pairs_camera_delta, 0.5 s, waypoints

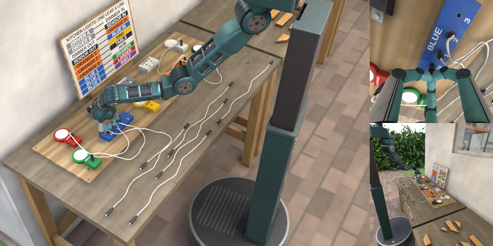R -324 28 1775, -2 70 72, 78 46 -42, 0, tips 0 -5 135, 6 3 136, -6 3 136. Base. Camera 1346, 1 -70 -71

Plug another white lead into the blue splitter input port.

position x=+1 y=-2 z=-1 rotation rx=-0.4 ry=+0.9 rz=-0.8 grip=+24 thumb thumb_x=+0 thumb_y=-17 thumb_z=+2 index index_x=+13 index_y=+7 index_z=+1 middle middle_x=-13 middle_y=+8 middle_z=+1 | base forward=+0 left=+0 turn_left=+0.0
